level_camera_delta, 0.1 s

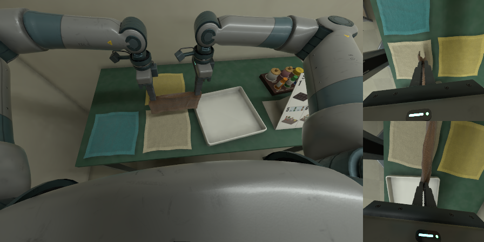R 74 468 390, 0 100 -5, -14 5 99, 5. L -131 468 361, 1 100 -5, -14 5 99, 8. Base. Head -7 63. Camera 650, 0 89 45, 100 0 0

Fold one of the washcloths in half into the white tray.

R550499490498497499499 L550499485498497499497 B500500500
